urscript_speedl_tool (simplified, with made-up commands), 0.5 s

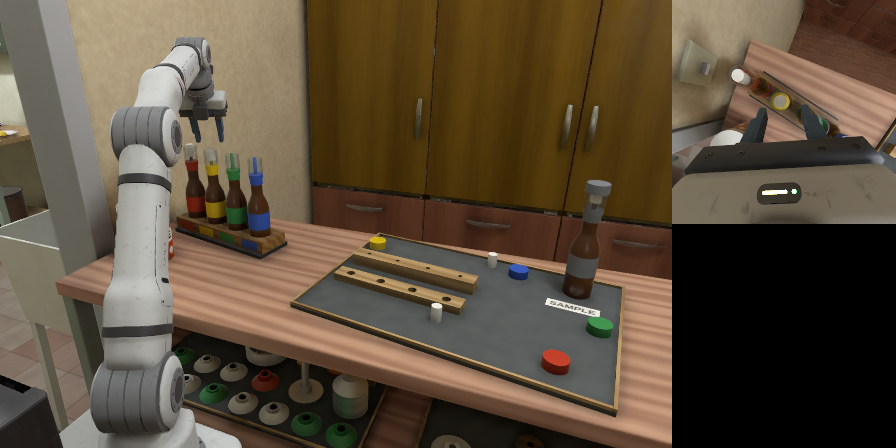R -331 246 1205, -3 92 39, 100 0 5, 48. Base. Camera 1662, 0 38 93, 100 1 0

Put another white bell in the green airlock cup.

speedl(in_tool([-0.212, 0.090, -0.048, -0.08, -0.05, 0.18]), a=5)
rq_move(143)
set_base([0.000, 0.000, 0.000])
